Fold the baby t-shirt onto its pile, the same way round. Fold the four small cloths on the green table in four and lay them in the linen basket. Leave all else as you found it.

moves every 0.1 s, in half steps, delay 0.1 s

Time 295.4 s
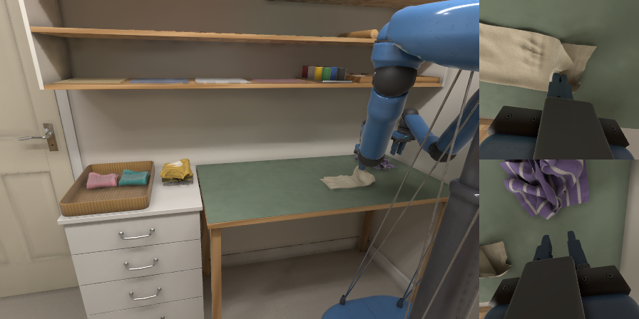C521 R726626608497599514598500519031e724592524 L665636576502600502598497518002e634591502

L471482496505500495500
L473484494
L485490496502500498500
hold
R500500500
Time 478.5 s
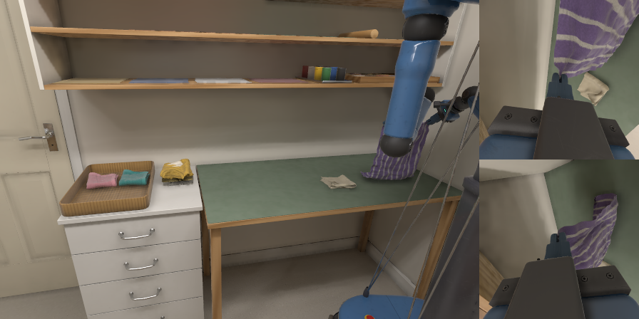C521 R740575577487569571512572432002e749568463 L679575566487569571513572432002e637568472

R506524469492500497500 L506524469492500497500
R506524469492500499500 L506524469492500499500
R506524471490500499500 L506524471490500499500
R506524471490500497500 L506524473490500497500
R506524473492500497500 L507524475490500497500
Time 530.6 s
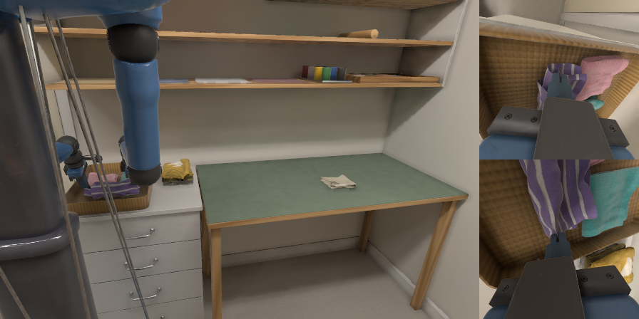C521 R385638530487593534480464591003e430582439 L333638519493593535480464591002e332583419

R505516477492500499500 L505514479492500499500
R505516479494500497500 L505516479492500497500
R505514479494500497500 L505514479494500497500
R505512479494500499500 L505514479494500499500
R503512479494500499500 L505512479494500499500
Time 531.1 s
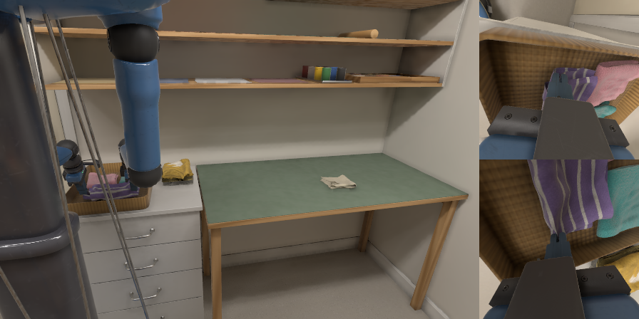C521 R386643524489596527480471594003e431582437 L335642513495596529479471593002e332583417

R503512481494500499500 L503512481494500499500
R503512481494500499500 L504510483494500499500
R504512483494500499500 L504510483494500499500
R504510485494500499500 L504510485494500499500
R504510485494500499500 L504510485494500499500
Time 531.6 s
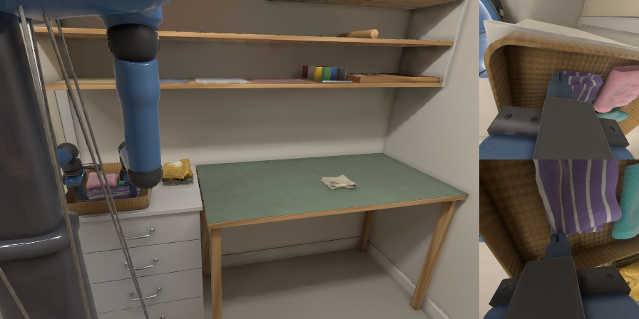C521 R387646518490597521480477595003e432583436 L336646507496597523479477595002e332583415

R504510487 L502510488496500499500
R502510488496500499500 L502510488496500499500
R501508490496500499500 L501510490496500499500
R499504496 L501506494
R500502498
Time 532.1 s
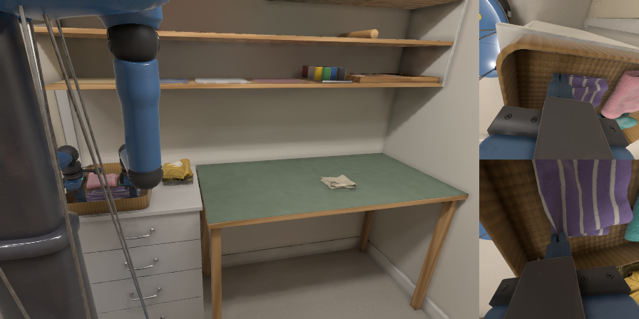C521 R387649515491598517480481596003e432583435 L336649505497598519479481596002e332583414

hold
hold
R500500500500500500511 L500498500500500500512
hold
hold
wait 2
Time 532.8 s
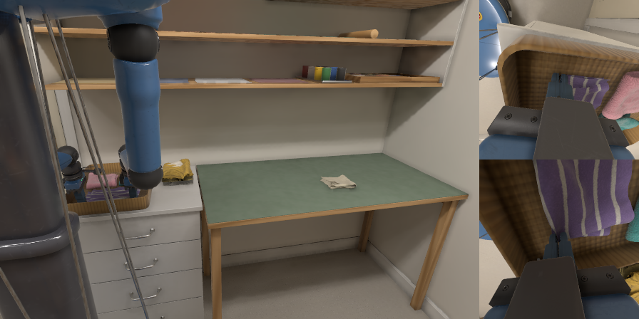C521 R387649515491598517480481596014e432583435 L337649504497598519479481596014e332583414

L500500500
R500498500500500500510 L500500500500500500509
hold
R500498500 L500498500
R500498500498500500500 L500498500498500500500
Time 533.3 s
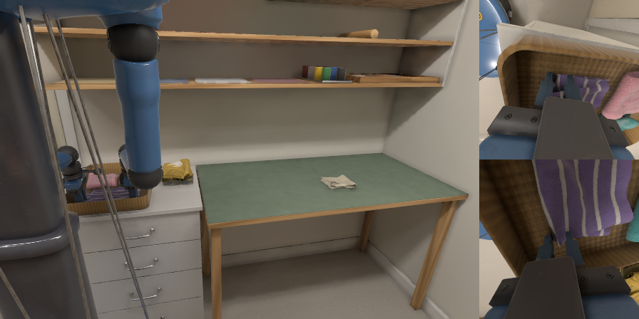C521 R387649515491598517480481596024e432583435 L337649504497598519479481596023e332583414

R502498498496500499500 L500498498496500501500
R501500496496500499500 L499500496496500499500
R501500492496500499500 L501500494496500499500
R503498490496500499500 L503498490496500499500
R502496488496500501500 L502496488496500499500
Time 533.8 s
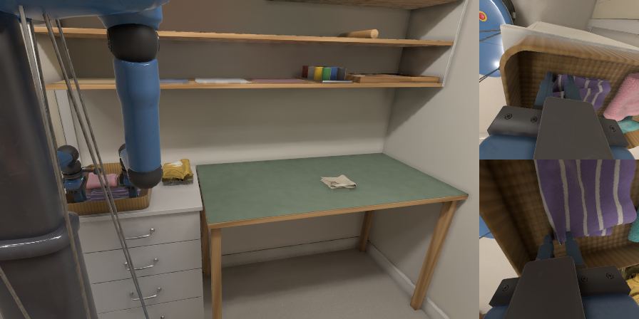C521 R388649514492599514479484597024e431583436 L337649504497599515479484597023e332583415

R502494486494500501500 L502494488496500499500
R502492488494500499500 L502490488496500499500
R503484494496500499500 L503484492496500499500
R501474496496500499500 L501476494496500501500
R500464498 L500464500496500501500
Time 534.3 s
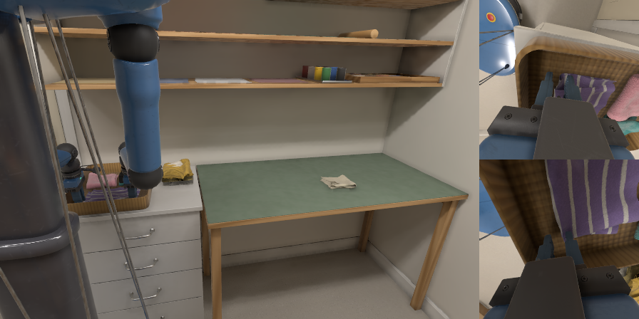C521 R388646511492599510479489597024e432583435 L337646500499599512479488597023e332583414

R499454504500500500500 L501454504
R499448508504500501500 L499448506504500499500
R499448508506500501500 L497448508508500501500
R499468504 L499468506
R498490502502500500500
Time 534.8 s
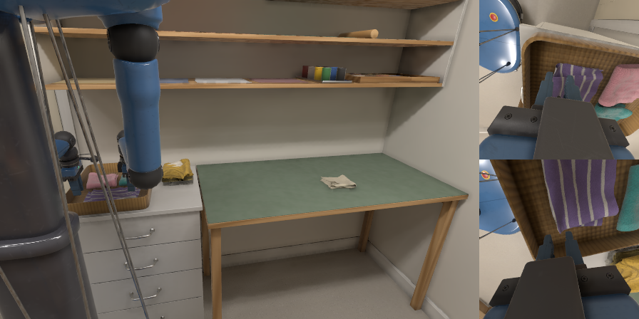C521 R388633512492599512479487597024e432583436 L337633502498599514479486597023e332583415

hold
hold
hold
hold
R504492499500508500500 L495492497
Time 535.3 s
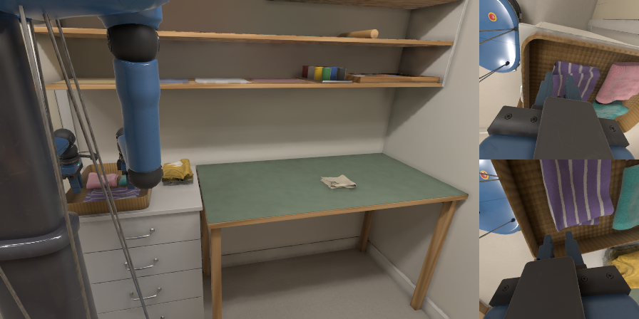C521 R388633512492599512479486597024e432583436 L337633502498599513479486597023e332583415

R508482501500516500504 L491486495502502502500
R511472505502522500500 L487480494504504501500
R513468506502530498506 L482474490504506501500
R515472506502532498500 L480472489505506503500
R515482508502532500500 L481474491505504503500
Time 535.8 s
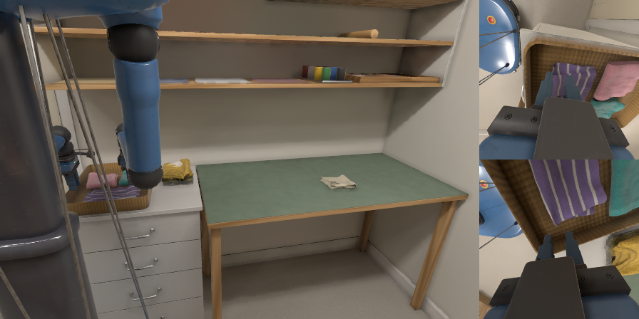C521 R391626513495599514500485599030e432583436 L334627500497599516483483597023e331583412

R517492508498534502500 L480478489504504501500
R519498509497534505503 L478480489504506501500
R519500509497532505500 L478482489505506503500
R517500508497532505500 L478484487505506503500
R519500509495532507500 L476484487504506501500
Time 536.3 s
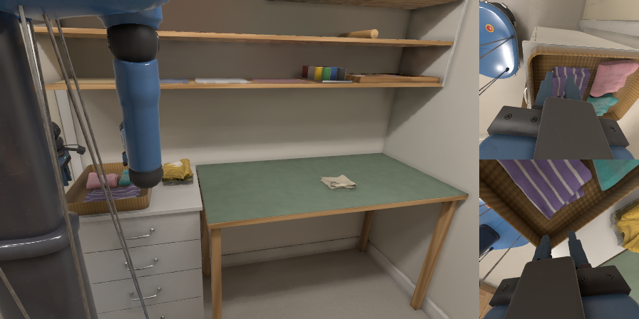C521 R396625516497599514531488594033e432583437 L328622497496598521488478597023e331583407

R519498509495532507500 L476484487502506502500
R519498509497532505500 L476486487503506504500
R519500509497532505503 L476488487505506503500
R522500511497532505500 L474486486505506503500
R522500511497532505504 L474486486503506504500
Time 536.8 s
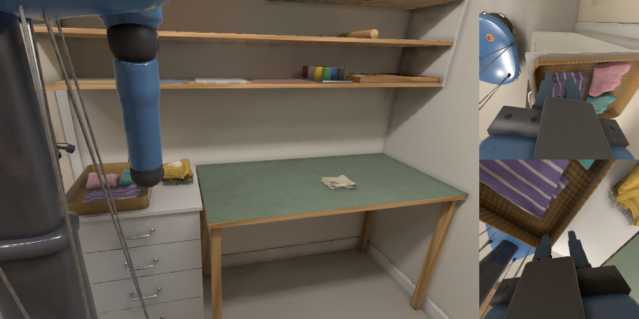C521 R401625518495599511559494580033e432582439 L321618494495597525494475597023e332583402

R522500511497532506500 L473488484502506502500
R522500511497532506500 L471488484504506501500
R524498511497532505500 L472490486505506503500
R524498511497532505503 L473490484503506504500
R524500511497532505500 L471492484503506504500
